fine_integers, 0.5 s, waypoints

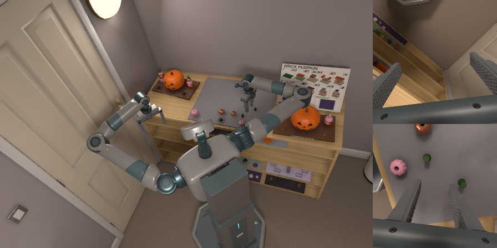R 404 -525 103, 0 0 -100, 38 -93 0, 51. L 507 127 293, 0 0 -100, 0 100 0, 128. Base. Camera -650 233 1581, 62 -17 -76, -47 -86 -20
40375,-52457,10260,-30812,-6012,70,5108,50703,12732,29281,14,-31398,-36,12800,0,0,0

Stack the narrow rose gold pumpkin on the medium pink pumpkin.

48964,-44535,6520,-30895,-5768,15,5108,50693,12747,29279,14,-31403,-8,12800,-15,-13,2
